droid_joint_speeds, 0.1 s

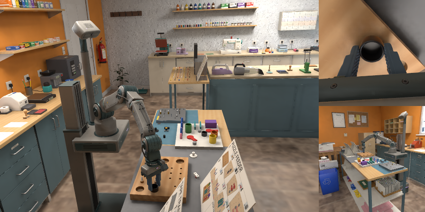R joints 46 57 -17 65 16 61 -20, 445 -531 59, 0 0 -100, -68 -73 0, 39. Torso joints 532. Base. Camera 593 -1512 814, -10 94 -34, 99 9 -4

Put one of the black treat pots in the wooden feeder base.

[-0.01, 0.00, 0.00, 0.03, 0.00, -0.03, 0.00, 0.74, 0.000, 0.000, 0.000, 0.00]
